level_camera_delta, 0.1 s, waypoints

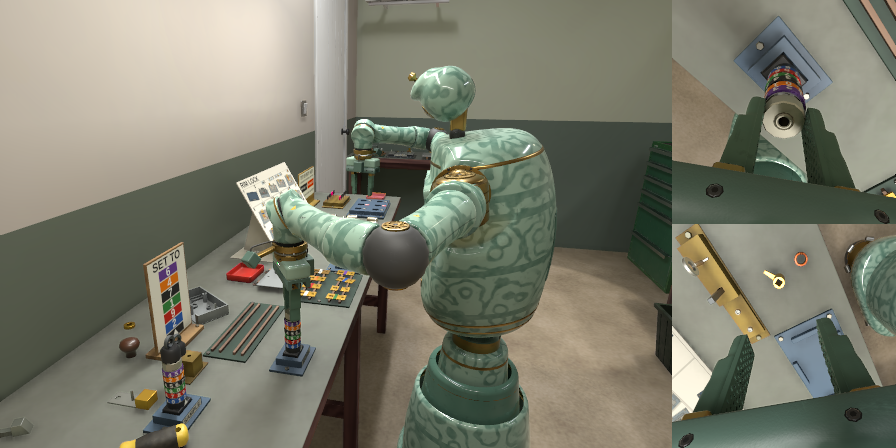R 96 359 1526, 0 100 0, 88 0 -48, 50. L -88 438 799, 0 100 0, -37 0 93, 30. Base. Camera 558, 0 30 95, 100 0 0

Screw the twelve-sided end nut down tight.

R500500500500500501500 L500500500501581500471 B500499501
